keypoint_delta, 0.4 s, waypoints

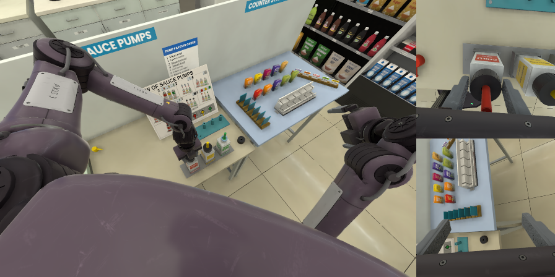R 411 388 261, 20 77 61, 44 49 -75, 110. L -85 663 280, 0 100 0, 86 0 51, 51. Base. Camera 1579, 0 87 50, 100 0 0

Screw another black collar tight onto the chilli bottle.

R500500500 L500500501490501518511500479 B500500500
